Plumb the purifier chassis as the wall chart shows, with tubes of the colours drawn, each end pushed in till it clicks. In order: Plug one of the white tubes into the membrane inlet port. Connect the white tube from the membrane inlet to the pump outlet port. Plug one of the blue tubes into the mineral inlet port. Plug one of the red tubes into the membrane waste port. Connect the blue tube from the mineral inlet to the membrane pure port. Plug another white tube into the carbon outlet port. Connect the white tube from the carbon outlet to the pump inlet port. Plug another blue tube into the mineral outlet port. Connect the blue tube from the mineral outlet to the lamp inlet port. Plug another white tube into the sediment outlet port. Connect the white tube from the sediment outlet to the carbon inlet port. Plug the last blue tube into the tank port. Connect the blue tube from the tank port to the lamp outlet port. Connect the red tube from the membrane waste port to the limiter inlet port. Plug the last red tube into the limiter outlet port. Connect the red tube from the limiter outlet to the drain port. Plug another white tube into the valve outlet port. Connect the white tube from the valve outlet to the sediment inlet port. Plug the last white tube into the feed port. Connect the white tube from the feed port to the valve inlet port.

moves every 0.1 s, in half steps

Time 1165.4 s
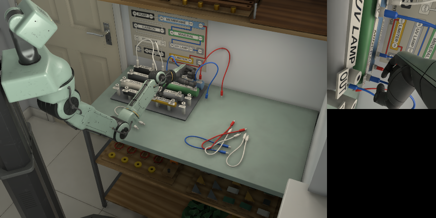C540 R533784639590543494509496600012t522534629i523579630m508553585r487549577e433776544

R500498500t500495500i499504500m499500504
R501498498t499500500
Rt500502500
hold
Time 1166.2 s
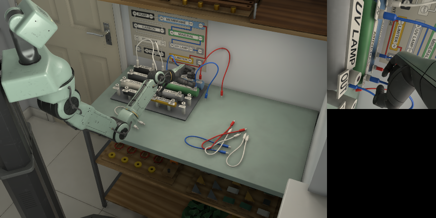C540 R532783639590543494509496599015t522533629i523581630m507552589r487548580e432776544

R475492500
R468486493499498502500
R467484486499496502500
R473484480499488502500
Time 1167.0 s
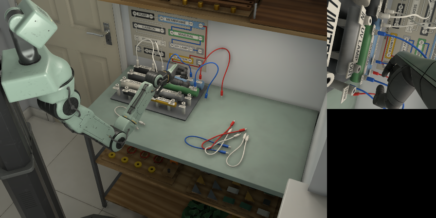C540 R522777632587548512487499599015t522533629i523581630m507552589r487548580e429782535

R500488470498468506500
R502488465497466508500
R505488461496466507500
R508488458496464507500
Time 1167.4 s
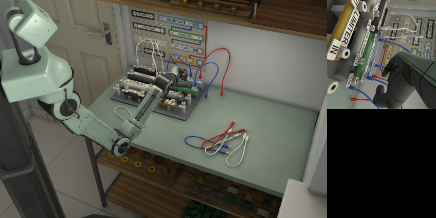C540 R522775625579552533462500592015t522533629i523581630m507552589r487548580e434782530

R512490453495464509500
R519490445495464509500
R525492439496466507500
R532494433496470507500
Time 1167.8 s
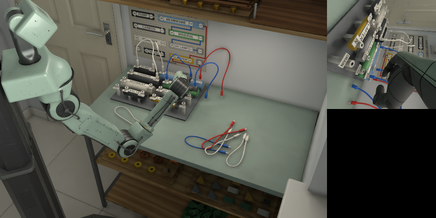C540 R525773614566556550439501579015t522533629i523581630m507552589r487548580e443780525

R534498431496474507500
R532502439496482505500
R530504451499490504500
R522506465
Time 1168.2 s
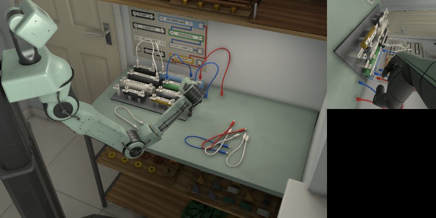C540 R531774602558559557430500571015t522533629i523581630m507552589r487548580e452776520

R517506476
R509504486
hold
hold
hold
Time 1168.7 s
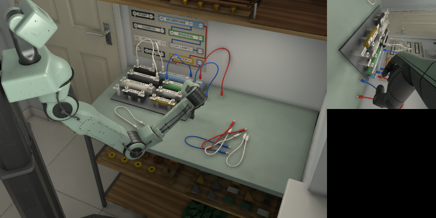C540 R532774600558559557430500572015t522533629i523581630m507552589r487548580e453776518

hold
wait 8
R489492490501500503500
R474484476504500506500t500503500i500497500
R462482462509502510500t501504499i501495499m500500499r500500499
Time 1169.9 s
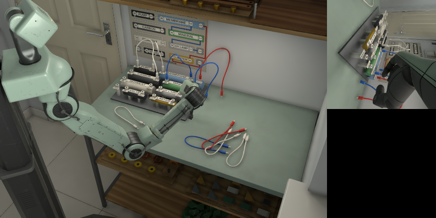C540 R530773597557559557430497572014t522533629i523580630m507552589r487548580e451777517

R451484451513502513500t500499500i500499500m500500501r500501500
R439484443514500513500t500499500i500499500
R432482434517500512500t500507497i501493497m500500498r500500498
R425482428518500510500t500500501i500499500m500501500r500499500
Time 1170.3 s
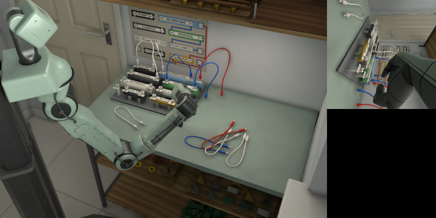C540 R517769585552558563432483571009t522536628i524576629m507552589r487549579e442784509

R422484427520500511500t500501500i500499500
R422486427520500509500t500497502i499503502m500500502r500500501
R423486427519500506500
R423486429519500506500
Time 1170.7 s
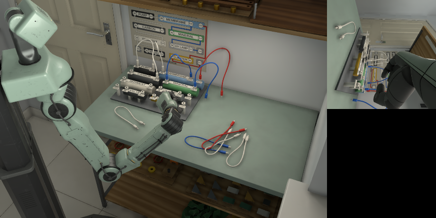C540 R499765569549551570434469569010t522536629i523577630m508552590r487548580e425791500

R423486429520500505500
R422486427520502503500
R422488427521502501500
R422490427520500498500
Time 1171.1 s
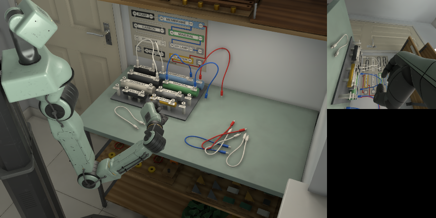C540 R482761553550541577436458564010t522535629i523577630m508552590r487548580e405795496

R423492427518500496500
R427498430519502494500
R431504436517502493500
R442514448513500494500
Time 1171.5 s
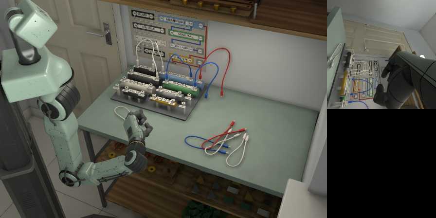C540 R466760538553527581434452559010t522535629i523577630m508552590r487548580e387794500

R457524460510500497500
R475528474
R487528487
R495518496
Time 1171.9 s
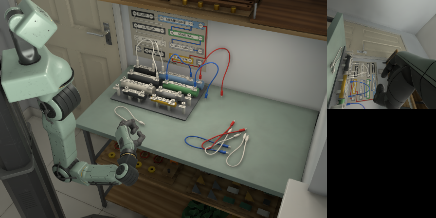C540 R459765532553522582434451557010t522535629i523577630m508552590r487548580e381793505

hold
hold
hold
B500500498
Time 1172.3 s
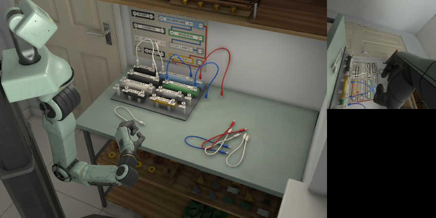C540 R459766532553523582434451557010t522535629i523577630m508552590r487548580e381793505

B500500492
B499500484
B498500475
R501500498 B498500468
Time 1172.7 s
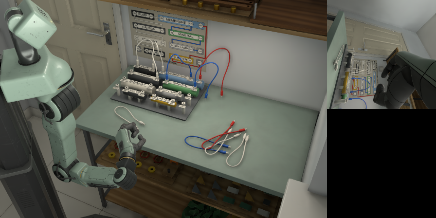C540 R460766527558523578437451560010t522535629i523577630m508552590r487548580e381793505

B497500461
B497500454
B497500448
B496500443
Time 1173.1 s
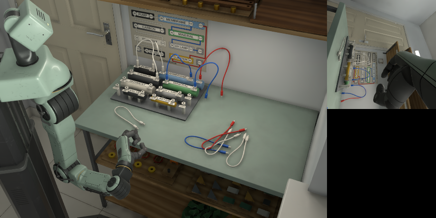C540 R464766514568523569447451569010t522535629i523577630m508552590r487548580e382793504

B495500439
B496500437
B496500435
B496500434
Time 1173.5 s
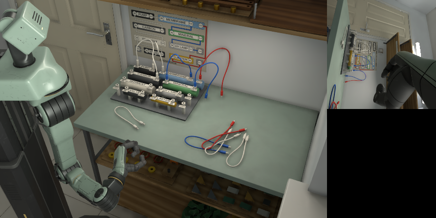C540 R465766497581523555461451578010t522535629i523577630m508552590r487548580e383793503

B496500434
B496500436
B495500438
B496500442
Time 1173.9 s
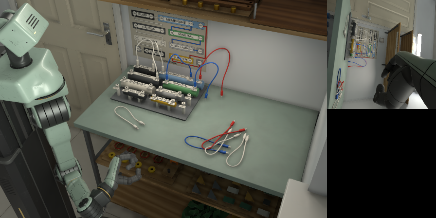C540 R462766479590523538477451584010t522535629i523577630m508552590r487548580e383793502

B497500447
B497500453
B497500458
B498500465
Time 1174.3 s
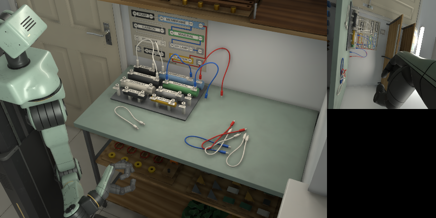C540 R459766467594523525489451586010t522535629i523577630m508552590r487548580e384793500

B498500474
B498500482
B499500490
R499500502 B502500496
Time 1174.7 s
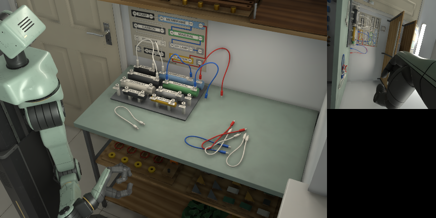C540 R457766464595523520493451587010t522535629i523577630m508552590r487548580e384793500

B507500500
B514500500
B521500500
B529500500
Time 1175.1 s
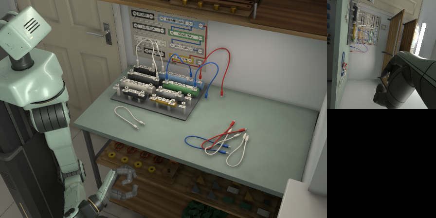C540 R463766461595523520493451587010t522535629i523577630m508552590r487548580e389793498

B536500499
B542500499
B547500499
B552500499
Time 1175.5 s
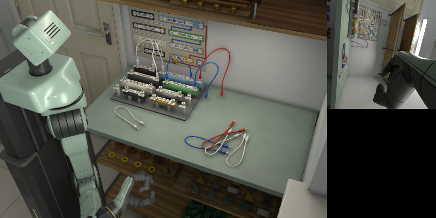C540 R480766452595523520493451587010t522535629i523577630m508552590r487548580e404793489

B556500499
B559500500
B562500500
B563500499
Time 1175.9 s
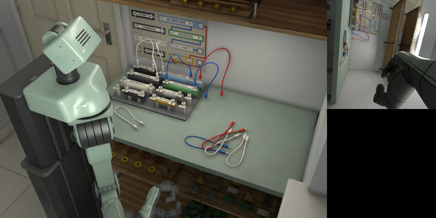C540 R504766439595523520493451587010t522535629i523577630m508552590r487548580e427793477

B563500499
B562500499
B560500500
B557500500
